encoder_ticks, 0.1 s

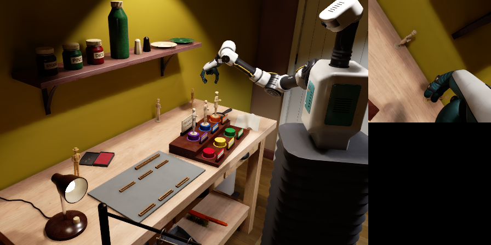R joints 28 56 97 36 -91 9, 471 -570 1144, -10 -23 -97, 97 -25 -4, 45, tips 15 17 124, 24 76 125, 7 77 125, -10 40 66, -21 39 60. Torso joints 433. Base. Camera 398 1181 1684, 11 -90 -42, -99 -13 2
2368,2688,3148,2462,1008,2154,45,15,17,124,24,76,125,7,77,125,-10,40,66,-21,39,60,433,0,0,2048

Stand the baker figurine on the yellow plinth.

2367,2688,3149,2463,1009,2154,45,15,17,124,24,76,125,7,77,125,-10,41,65,-21,39,60,433,-19,-24,2094
